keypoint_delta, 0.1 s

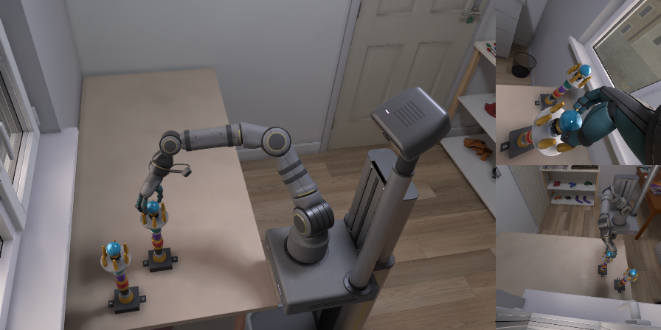R -244 1137 956, 0 100 1, -66 1 -75, 43, tips 13 12 104, 20 67 105, 5 68 105. Base. Camera 1453, 3 70 71, 100 -5 0

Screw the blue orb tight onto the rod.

R500502504476502500524500491t500504500i500495500m500495500 B500500500
